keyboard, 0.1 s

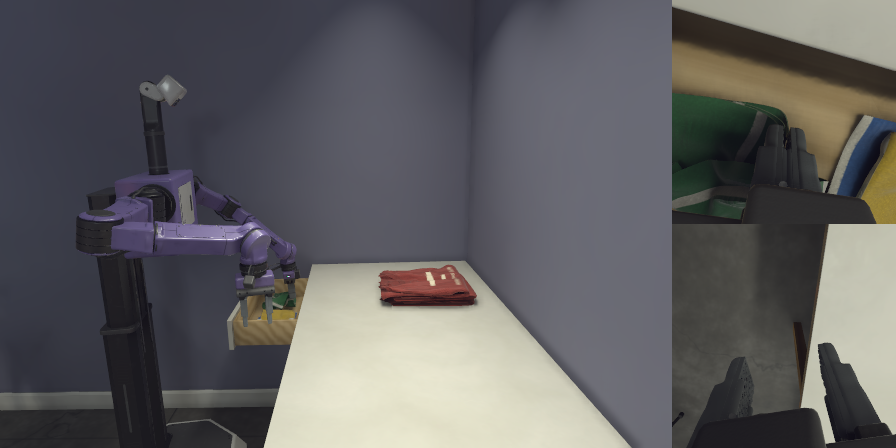R -219 472 1065, 0 100 0, 97 0 24, 51. L -220 723 1878, 9 100 1, 5 0 -100, 4. Base. Camera 1456, -1 21 98, 100 3 0

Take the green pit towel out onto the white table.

L> a3 r5 w6 q1 x4
